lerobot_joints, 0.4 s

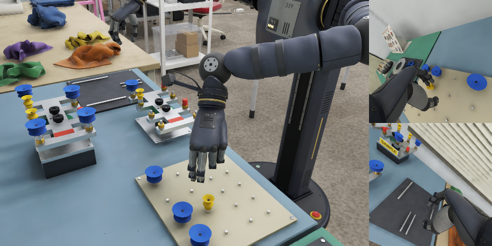R joints 115 74 -112 112 -107 61 -136, 536 -348 183, 0 0 -100, 100 0 0, 37, tips 15 21 124, 24 72 125, 6 73 125, -10 40 66, -21 39 59. L joints 98 44 -112 90 58 -80 104, 625 317 86, 0 0 -100, -63 -78 0, 37, tips 15 -21 125, 24 -73 126, 6 -73 125, -10 -40 66, -22 -39 59. Torso joints 647. Base. Camera 934 791 547, -42 -74 -52, -87 49 1
{"right_j1.pos": 114.9, "right_j2.pos": 73.6, "right_j3.pos": -111.8, "right_j4.pos": 112.3, "right_j5.pos": -107.2, "right_j6.pos": 60.9, "right_j7.pos": -136.0, "right_grip.pos": 38, "right_thumb_x.pos": 15.0, "right_thumb_y.pos": 20.9, "right_thumb_z.pos": 124.3, "right_index_x.pos": 23.8, "right_index_y.pos": 72.5, "right_index_z.pos": 125.0, "right_middle_x.pos": 6.3, "right_middle_y.pos": 72.6, "right_middle_z.pos": 125.0, "right_ring_x.pos": -9.7, "right_ring_y.pos": 40.0, "right_ring_z.pos": 65.8, "right_little_x.pos": -20.9, "right_little_y.pos": 39.4, "right_little_z.pos": 59.1, "left_j1.pos": 97.8, "left_j2.pos": 43.8, "left_j3.pos": -111.7, "left_j4.pos": 90.0, "left_j5.pos": 58.3, "left_j6.pos": -80.0, "left_j7.pos": 104.2, "left_grip.pos": 38, "left_thumb_x.pos": 14.8, "left_thumb_y.pos": -20.8, "left_thumb_z.pos": 124.6, "left_index_x.pos": 23.6, "left_index_y.pos": -72.5, "left_index_z.pos": 125.6, "left_middle_x.pos": 5.8, "left_middle_y.pos": -72.8, "left_middle_z.pos": 124.8, "left_ring_x.pos": -9.7, "left_ring_y.pos": -40.3, "left_ring_z.pos": 65.9, "left_little_x.pos": -21.6, "left_little_y.pos": -39.2, "left_little_z.pos": 59.3, "t1.pos": 646.6, "forward.pos": 0.0, "left.pos": 0.0, "turn_left.pos": 0.0}

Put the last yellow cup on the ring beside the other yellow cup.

{"right_j1.pos": 114.9, "right_j2.pos": 73.6, "right_j3.pos": -111.8, "right_j4.pos": 112.3, "right_j5.pos": -107.3, "right_j6.pos": 60.9, "right_j7.pos": -136.0, "right_grip.pos": 38, "right_thumb_x.pos": 14.9, "right_thumb_y.pos": 20.7, "right_thumb_z.pos": 124.1, "right_index_x.pos": 23.8, "right_index_y.pos": 72.5, "right_index_z.pos": 125.0, "right_middle_x.pos": 5.9, "right_middle_y.pos": 72.7, "right_middle_z.pos": 125.9, "right_ring_x.pos": -9.8, "right_ring_y.pos": 39.9, "right_ring_z.pos": 65.7, "right_little_x.pos": -21.4, "right_little_y.pos": 39.6, "right_little_z.pos": 58.6, "left_j1.pos": 95.0, "left_j2.pos": 46.5, "left_j3.pos": -111.8, "left_j4.pos": 85.3, "left_j5.pos": 57.3, "left_j6.pos": -77.3, "left_j7.pos": 102.8, "left_grip.pos": 39, "left_thumb_x.pos": 14.9, "left_thumb_y.pos": -20.7, "left_thumb_z.pos": 123.8, "left_index_x.pos": 23.6, "left_index_y.pos": -72.6, "left_index_z.pos": 125.6, "left_middle_x.pos": 5.8, "left_middle_y.pos": -72.8, "left_middle_z.pos": 124.8, "left_ring_x.pos": -9.8, "left_ring_y.pos": -40.4, "left_ring_z.pos": 65.7, "left_little_x.pos": -21.5, "left_little_y.pos": -39.2, "left_little_z.pos": 59.3, "t1.pos": 646.6, "forward.pos": 0.0, "left.pos": 0.0, "turn_left.pos": 0.0}
